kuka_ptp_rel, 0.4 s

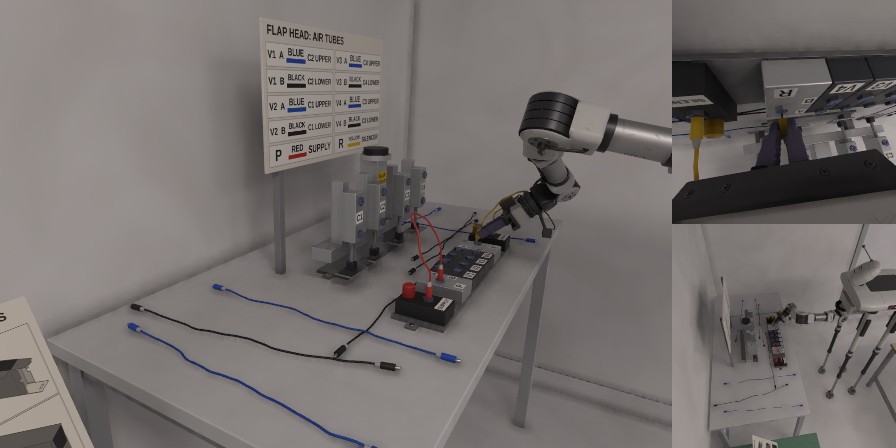R joints -16 104 116 117 135 87 52, 754 -206 925, 76 19 -62, -27 96 -3, 11. Torso joints 687. Base. Camera 454 1015 1300, 51 -81 -28, -85 -53 1

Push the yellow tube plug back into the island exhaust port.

PTP_REL {A1 0.29, A2 -0.54, A3 0.59, A4 -0.38, A5 0.54, A6 -0.14, A7 -0.28}
GRIP(0.0)
